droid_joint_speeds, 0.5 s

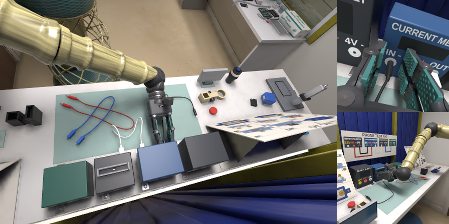R joints 105 23 47 96 -149 -84 -52, 937 -191 865, 80 -52 -30, -55 -84 -1, 31. Torso joints 569. Base. Camera 980 -389 1426, -17 45 -88, 73 65 20

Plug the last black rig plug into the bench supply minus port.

[0.14, 0.05, 0.20, 0.09, 0.41, 0.11, -0.26, 0.72, 0.000, 0.000, 0.000, 0.000]
